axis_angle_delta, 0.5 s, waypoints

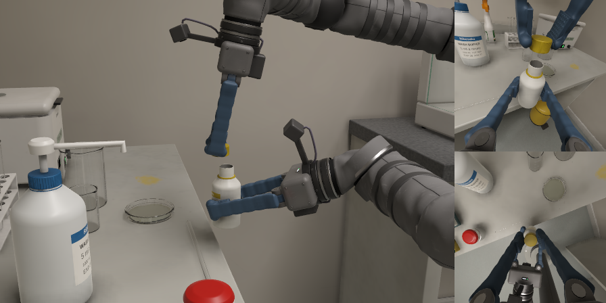R 609 29 176, 20 0 -98, -1 -100 0, 28. L 600 30 73, 90 -29 -34, -31 -95 0, 41. Camera 600 792 384, -1 -96 -28, -100 1 0

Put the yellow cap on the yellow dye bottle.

right position: -1.2 0.5 -1.3; rotation: 0.08 0.61 0.79 0.7; gripper: 1.6
left position: 0.0 0.1 0.0; rotation: -0.15 0.99 -0.04 0.6; gripper: 3.1
